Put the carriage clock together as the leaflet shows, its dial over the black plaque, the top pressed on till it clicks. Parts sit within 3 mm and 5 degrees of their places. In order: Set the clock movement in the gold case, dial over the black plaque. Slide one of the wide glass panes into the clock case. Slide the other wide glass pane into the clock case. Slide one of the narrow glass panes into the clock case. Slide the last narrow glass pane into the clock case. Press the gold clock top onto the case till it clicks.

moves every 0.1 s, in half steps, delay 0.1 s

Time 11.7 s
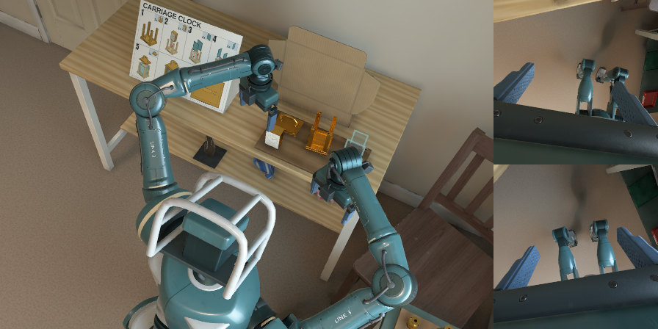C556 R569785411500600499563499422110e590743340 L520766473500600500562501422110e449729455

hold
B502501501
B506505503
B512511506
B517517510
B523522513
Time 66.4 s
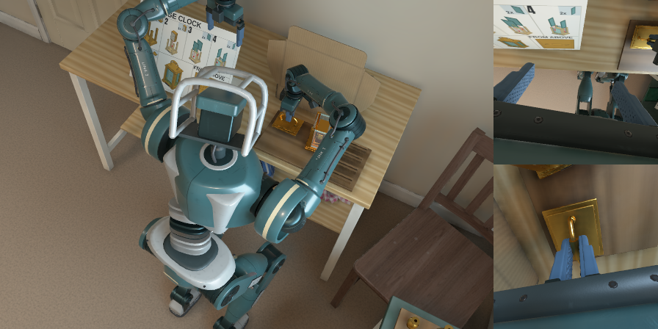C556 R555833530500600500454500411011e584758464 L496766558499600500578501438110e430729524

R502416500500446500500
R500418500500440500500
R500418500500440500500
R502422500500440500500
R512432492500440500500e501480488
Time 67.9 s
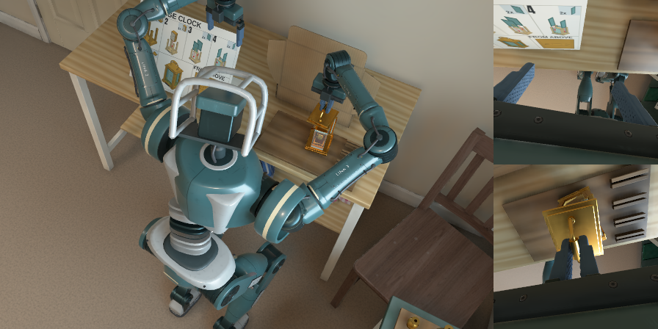C556 R579802513500600500587500451011e603754440 L496766558500600500578501438110e430729524

R502510498
R500500500500498500500
hold
hold
R500502500
R500506502502498498500
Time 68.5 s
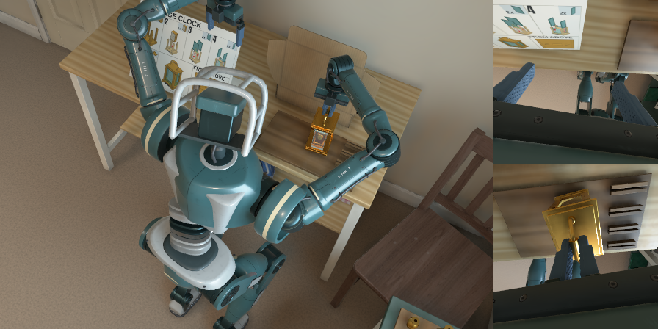C556 R582805511500600500594500465011e604755439 L496766558500600500578501438110e430729524

R500508502
R500508500
R500508500502500500500
R500508500
R500506500
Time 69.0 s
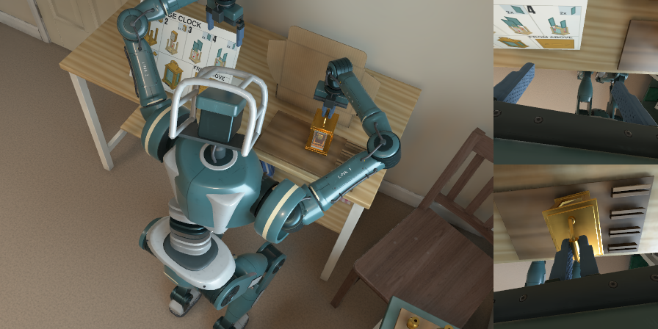C556 R582807511500600502594500466011e605756439 L496766558500600500578501438110e430729524

hold
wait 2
R498508500
R498516500
R498522498
R500528498
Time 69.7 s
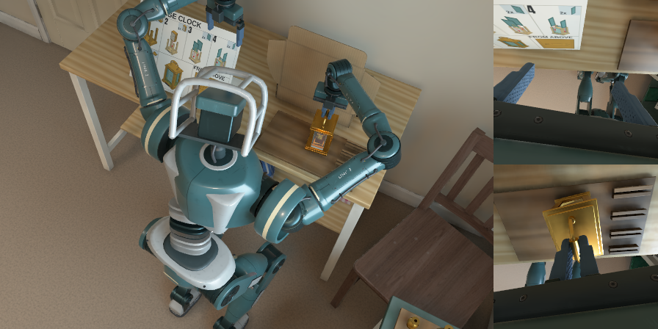C556 R582808511501600502594500466011e605757439 L495766558500600500578501438110e430729524

hold
R499528496
R499526496
hold
R499524496
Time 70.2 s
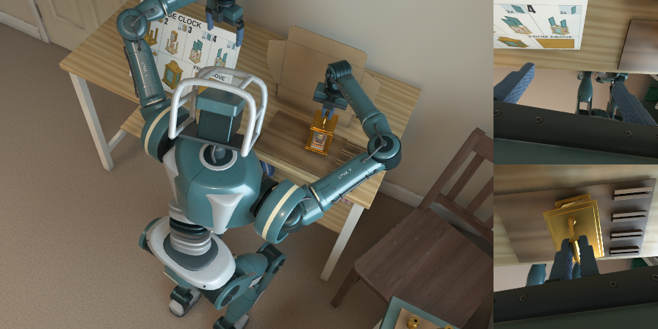C556 R582809512501600504594500466011e606757439 L495766558500600500578501438110e430729524

R499516496
R499508496
R499502496
R499496496
R499494496
hold
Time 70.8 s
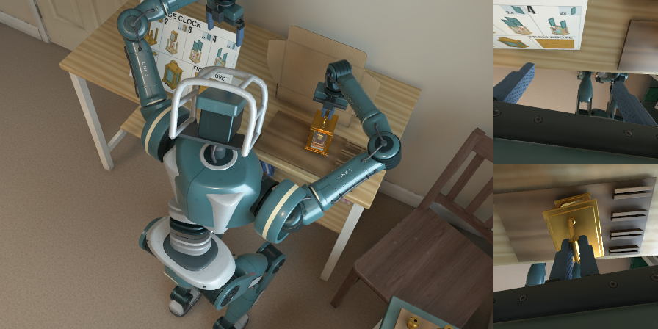C556 R582809511501600503594500466011e605757439 L496766558499600500578501438110e430729524

hold
R500498500500500500500
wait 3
R500500500500500500539
hold
hold
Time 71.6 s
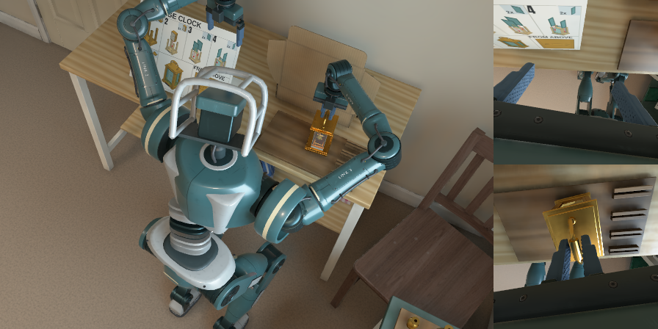C556 R582809511501600503594500466022e605757439 L496766558500600500578501438110e430729524

hold
hold
hold
R500498500
R498482500
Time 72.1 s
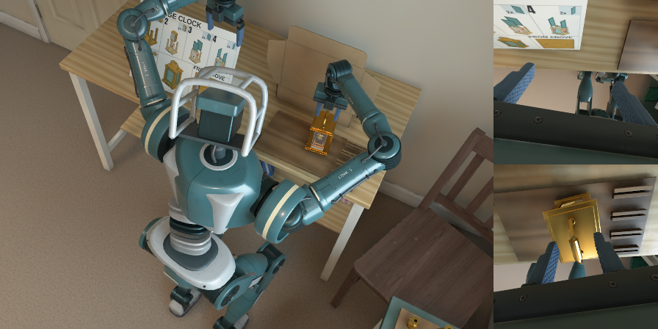C556 R582809511501600502594500466050e605757439 L496766558500600500578501438110e430729524

R498458498498500500500
R494436491
R485424483
R476424470498500502500
R468432458
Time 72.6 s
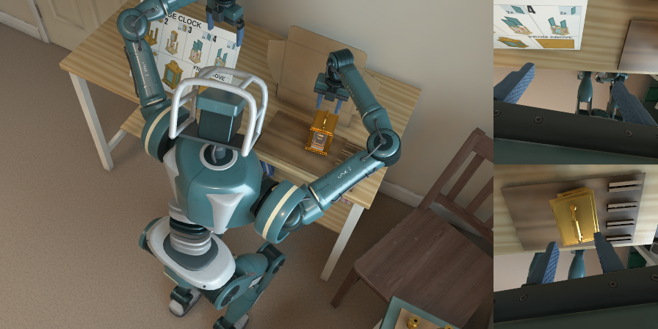C556 R580795509501600502594500466050e604752438 L496766558500600500578501438110e430729524

R471450461e492470478
R479466473
R489482485
hold
hold
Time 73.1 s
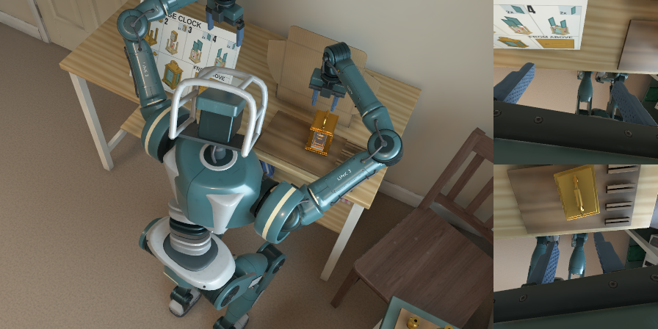C556 R574785501500600501594500466050e602746433 L496766558500600500578501438110e430729524

hold
R500500500498500500500
hold
hold
hold
hold
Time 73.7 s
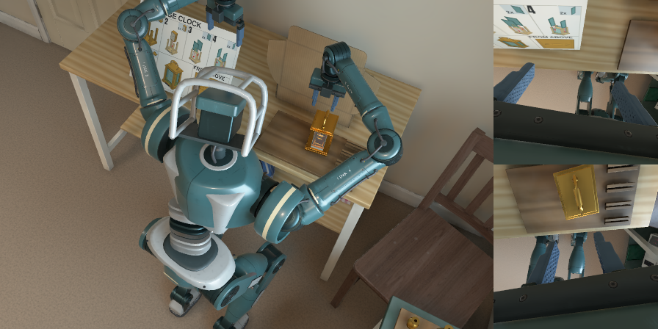C556 R574785501500600500594500466050e602746433 L496766558500600500578501438110e430729524

hold
hold
hold
hold
hold
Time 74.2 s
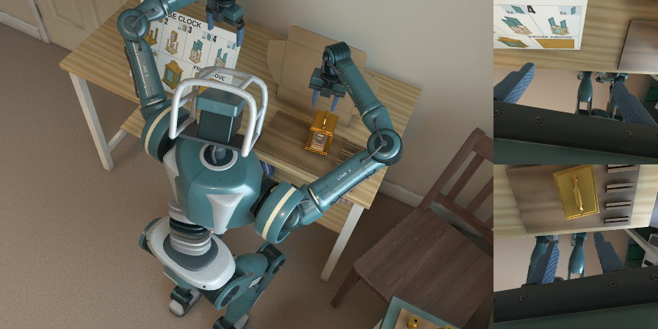C556 R574785501500600500594500466050e602746433 L496766558500600500578501438110e430729524

done
